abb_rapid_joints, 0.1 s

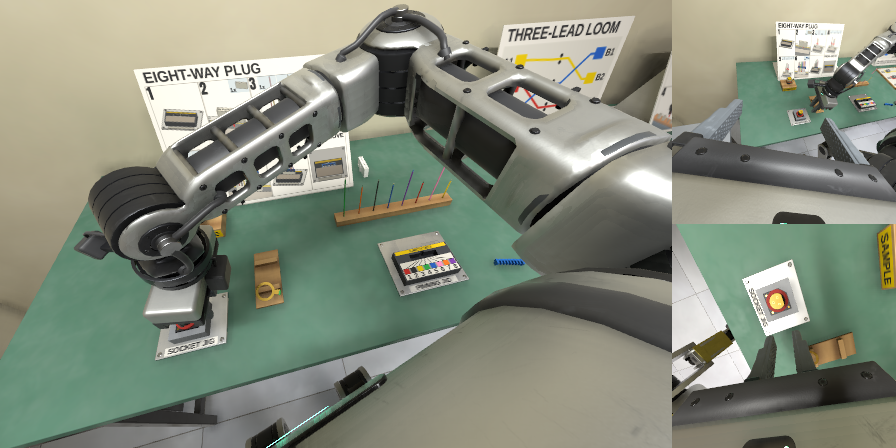R joints 94 8 -101 112 -99 73 36, 326 64 86, 11 14 -98, 93 -36 5, 23. L joints 140 121 -66 134 -47 94 -4, 207 334 387, 72 -47 -51, -58 -81 -8, 110. Torso joints 376. Base. Head -29 50. Camera 107 -37 444, 56 -31 -77, -48 -88 0
T_ROB_R: MoveAbsJ [93.6,8.2,-100.5,111.5,-98.8,73.1,35.9], vmax, fine, tool0;
T_ROB_R: g_MoveTo 23.4;
T_ROB_L: MoveAbsJ [140.1,121.2,-65.6,133.9,-46.7,94.3,-4.3], vmax, fine, tool0;
T_ROB_L: g_MoveTo 110.0;
Set_torso [375.8];
Set_base [0.0,0.0,0.0];
Set_head [-28.7,50.5];

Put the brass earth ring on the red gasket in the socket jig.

T_ROB_R: MoveAbsJ [95.7,8.3,-102.1,112.5,-94.0,77.0,14.2], vmax, fine, tool0;
T_ROB_R: g_MoveTo 18.4;
Set_base [-0.1,0.0,0.0];
Set_head [-28.6,50.4];
